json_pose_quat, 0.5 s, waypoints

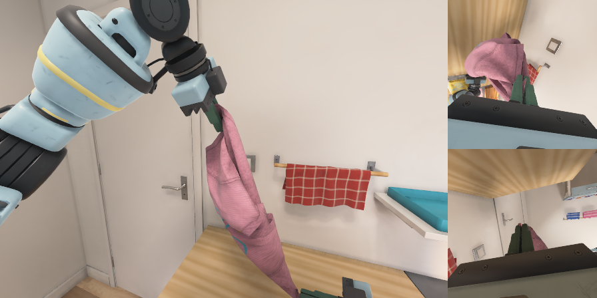R 535 -45 200, 25 92 -30, -97 23 -9, 1. L 520 162 594, 64 -16 -75, 76 7 64, 3. Base. Head 20 10. Camera 185 32 604, 93 34 -18, 34 -94 0
{"right": {"position": [0.535, -0.045, 0.200], "rotation": [0.486, -0.519, 0.617, 0.337], "gripper": 0.001}, "left": {"position": [0.520, 0.162, 0.594], "rotation": [0.304, 0.657, 0.666, 0.181], "gripper": 0.003}, "base": [0.000, 0.000, 0.000], "head": [0.347, 0.178]}

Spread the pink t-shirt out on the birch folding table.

{"right": {"position": [0.536, -0.039, 0.189], "rotation": [0.483, -0.521, 0.617, 0.339], "gripper": 0.022}, "left": {"position": [0.520, 0.162, 0.595], "rotation": [0.305, 0.657, 0.666, 0.177], "gripper": 0.001}}
